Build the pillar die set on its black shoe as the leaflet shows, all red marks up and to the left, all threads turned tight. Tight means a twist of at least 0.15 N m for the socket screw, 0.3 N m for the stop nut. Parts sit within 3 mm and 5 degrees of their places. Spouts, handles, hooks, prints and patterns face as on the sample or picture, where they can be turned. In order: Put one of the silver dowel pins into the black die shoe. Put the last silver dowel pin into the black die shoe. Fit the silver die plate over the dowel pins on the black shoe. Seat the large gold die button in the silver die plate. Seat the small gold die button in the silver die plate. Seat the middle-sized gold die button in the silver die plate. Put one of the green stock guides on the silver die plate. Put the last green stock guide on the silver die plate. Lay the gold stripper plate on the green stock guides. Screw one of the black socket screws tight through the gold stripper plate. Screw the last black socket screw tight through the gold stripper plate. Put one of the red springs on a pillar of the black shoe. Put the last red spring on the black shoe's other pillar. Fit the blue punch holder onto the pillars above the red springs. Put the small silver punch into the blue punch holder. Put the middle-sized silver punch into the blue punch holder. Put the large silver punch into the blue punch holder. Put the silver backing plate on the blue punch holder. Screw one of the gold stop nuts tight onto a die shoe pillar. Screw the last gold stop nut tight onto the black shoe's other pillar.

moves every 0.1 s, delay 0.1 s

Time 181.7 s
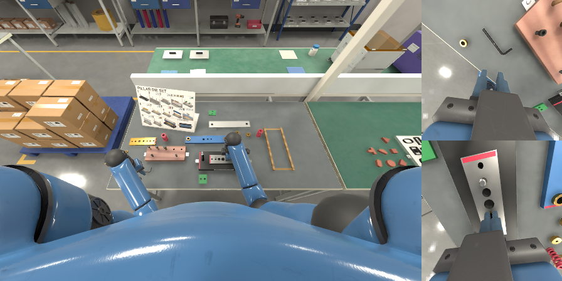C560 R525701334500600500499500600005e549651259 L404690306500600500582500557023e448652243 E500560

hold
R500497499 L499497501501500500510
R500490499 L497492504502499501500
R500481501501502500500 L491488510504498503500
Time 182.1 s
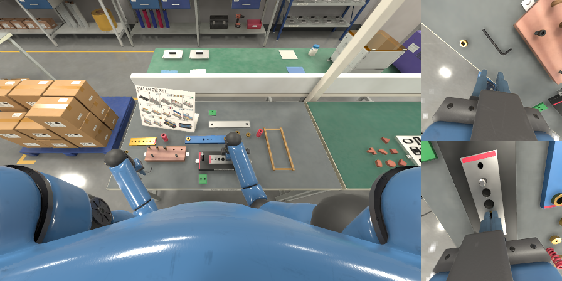C560 R525701334500600500499500600005e549651259 L403689306500600500582500557023e448652243 E500560

R501473502502506501500 L483489518506498504500
R504469504503511501500 L474494528506497504500
R510471510504517501500 L466500536505496504500
R518477517505522502500 L461505541504496503500
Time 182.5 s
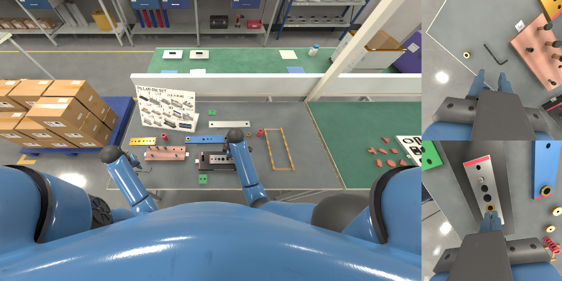C560 R526688336499600504512496599005e549651260 L394685316494599509579500561033e441652252 E500560

R527485524505525503500 L459509543502496501500
R532492526505527503500 L459512544500496500500
R534497521504526502500 L460514543499495499500
R533499512503523502500 L463515539498495498500
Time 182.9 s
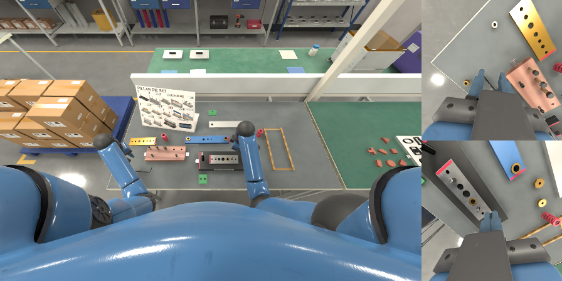C560 R537682345498599511545491589005e550650263 L378689333492599510576499565033e431649265 E500560

R532500502502521502500 L468517534496496496500
R533500494501522501500 L474517527494497495500
R536500485500525501500 L483515517495498496500
R539500476500529502500 L492512508497498498500
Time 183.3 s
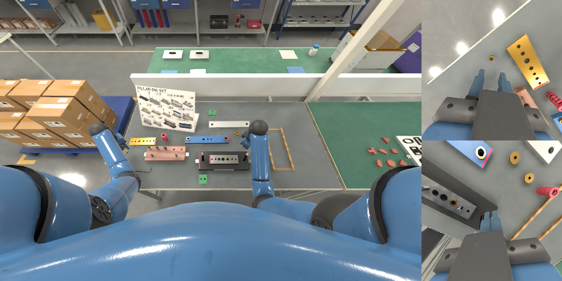C560 R553682346500599515576490564005e554651261 L363697349498600502571500570033e413636286 E500560

R541500469500532503500 L498506502498499499500
R542500463500534503500
R542501459500536503500
R540502457499537503500 L500500500
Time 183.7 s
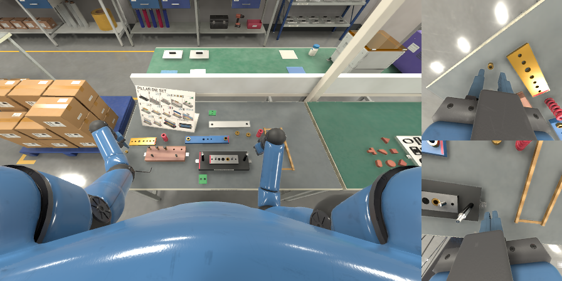C560 R569682334502599514596494526005e554652252 L362700350500600499570500571033e412635288 E500560

R539504457496537503500
R538506459494536503500
R532510464494532504500
R525513471494525504500
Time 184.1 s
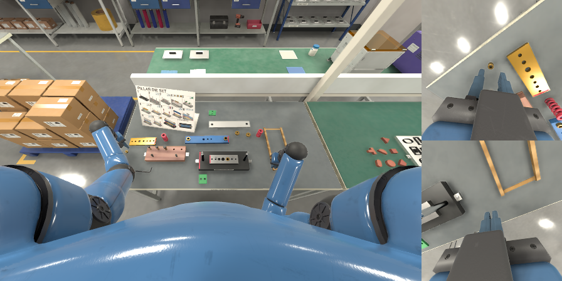C560 R587684316503600508595499470005e551652243 L362700350500600500571500571033e412635288 E500560

R515514482495517502500
R507512492497511501500
R502506497498505500500
hold
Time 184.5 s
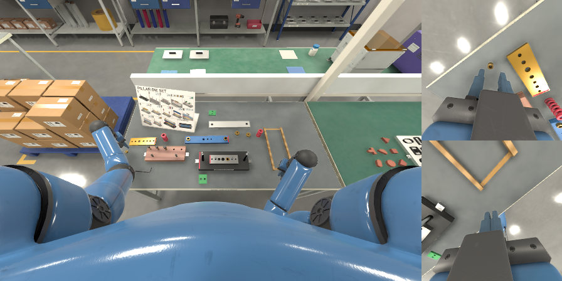C560 R594690307500600502583501444005e550652243 L361700350500600500571500571033e412635288 E500560

R500500500500500500500
hold
hold
hold
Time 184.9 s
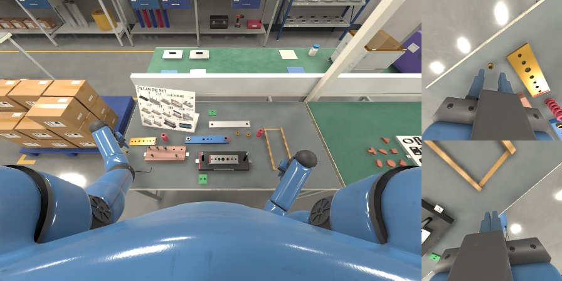C560 R594690307500600501582500443005e550652243 L362700350500600500571500571033e412635288 E500560

hold
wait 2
L498504500
L496510500
L496515500
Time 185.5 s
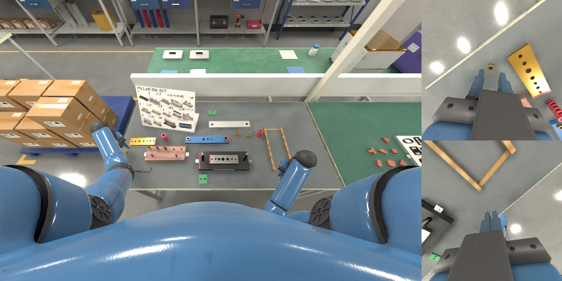C560 R594690307500600501582500443005e550652243 L361701350500600500571500571033e411634289 E500560

L498518500
L499517500
L499513500
L500506500
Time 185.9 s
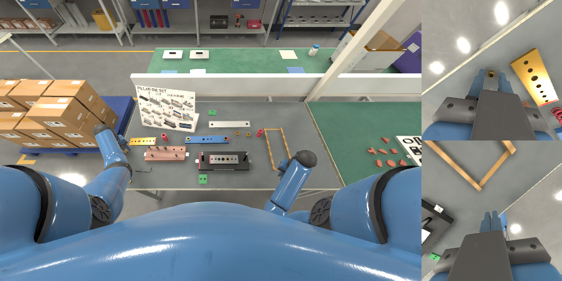C560 R594690307500600501582500443005e550652243 L360709350500600499571500571033e410633290 E500560

hold
hold
L500500499500500500467
hold
L500500500
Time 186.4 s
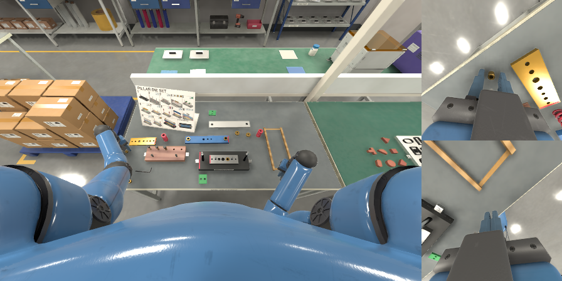C560 R594690307500600501582500443005e550652243 L360710350500600500571500571033e409632290 E500560

hold
hold
hold
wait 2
L500493500
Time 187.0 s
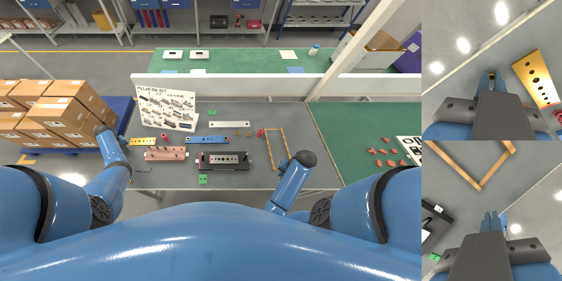C560 R594690307500600501582500443005e550652243 L360710350500600499571500571015e409632290 E500560

L501485500
L505481498500499500500
L511479496500497500500
L522480492500496500500
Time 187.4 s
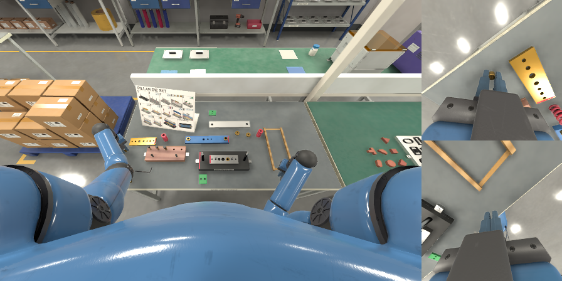C560 R594690307500600501582500443005e550652243 L361704350500600500570500571015e411634289 E500560

L532482489500495500500
L541485486500494500500
L548488483500493499500
L553490481500492499500
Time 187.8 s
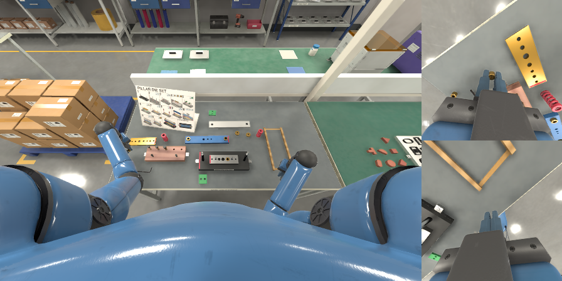C560 R594690307500600501582500443005e550652243 L374696346499600500564500576015e421642280 E500560

L556492481499492500500
L557494481499492500500
L557495480500492499500
L557497480500492499500
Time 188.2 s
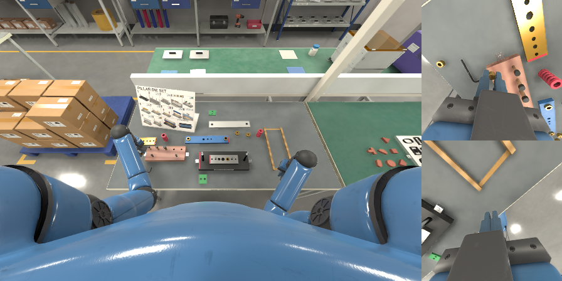C560 R594690307500600501582500443005e550652243 L401692336499600500553500585015e437650264 E500560

L558498480500492499500
L558498480500492499500
L557498481499492499500
L558498482499492499500
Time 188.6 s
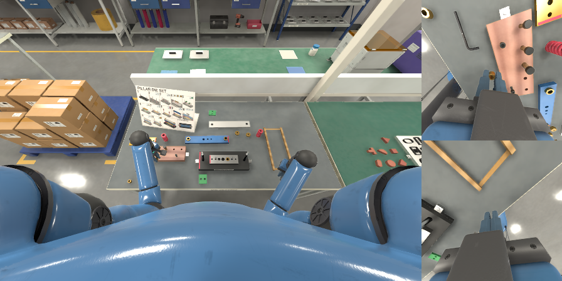C560 R594690307500600501582500443005e550652243 L423691329499600500544500590015e443652253 E500560

L559498484500492499500
L559497485500492499500
L559497486500492499500
L559498489500492499500
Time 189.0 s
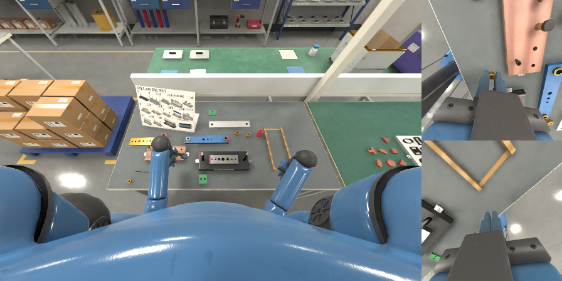C560 R594690307500600501582500443005e550652243 L452689321499600500531500595015e445652244 E500560

L558497492500492499500
L555497496500493499500
L552497499499493499500
L547497503499494499500
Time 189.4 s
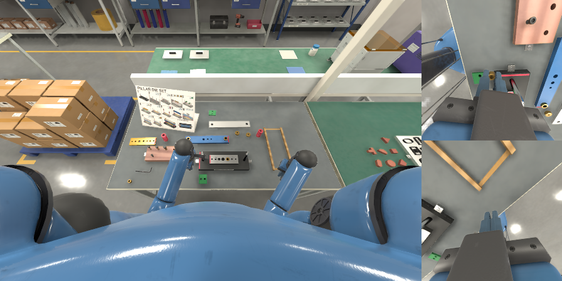C560 R594690307500600501582500443005e550652243 L476688318499600500521500598015e446652249 E500560

L542497508500494500500
L540496515500494500500
L539496521500494499500
L538500525500494499500
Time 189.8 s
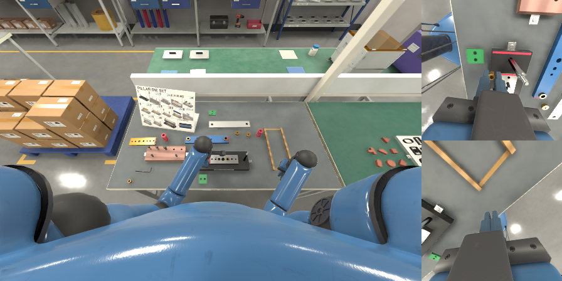C560 R594690307500600501582500443005e550652243 L495686323499600500511500599015e455650261 E500560

L537506526500494499500
L530513521501495500500
L521519515501496500500
L511520508501497499500
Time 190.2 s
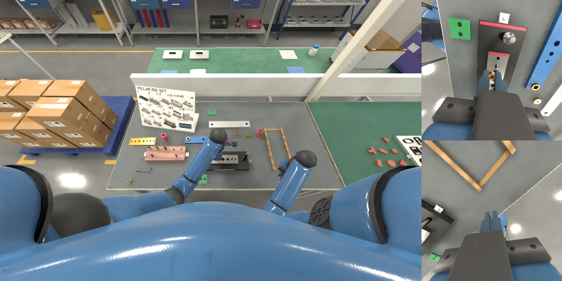C560 R594690307500600501582500443005e550652243 L508689332499600499504501600015e462647269 E500560

L504516503500497499500
L501509500
hold
hold
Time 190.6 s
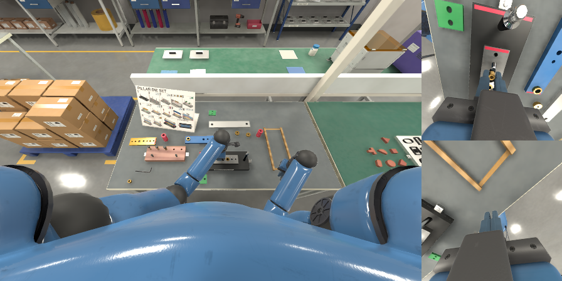C560 R594690307500600501582500443005e550652243 L512696334500600500499500600015e464647271 E500560

L500500500
hold
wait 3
L500504500
L501507501
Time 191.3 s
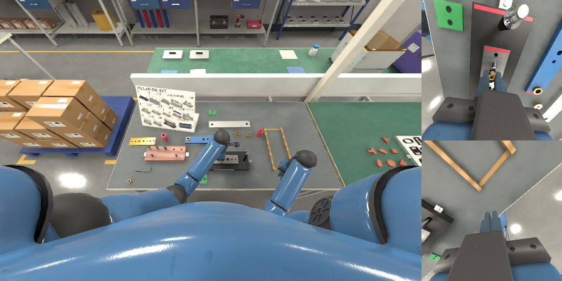C560 R594690307500600501582500443005e550652243 L512696334500600500500500600015e464647271 E500560

L501506501
L501504500
L500504499
L499504500
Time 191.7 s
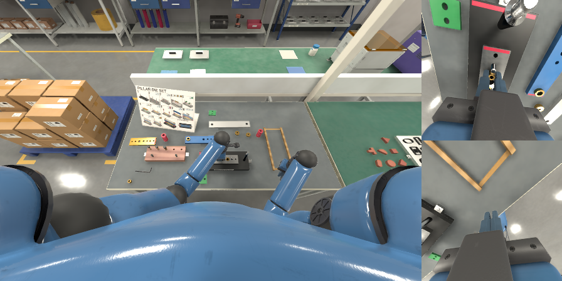C560 R594690307500600501582500443005e550652243 L512699334500600500500500600015e464647271 E500560

L499503500
hold
hold
L500503500
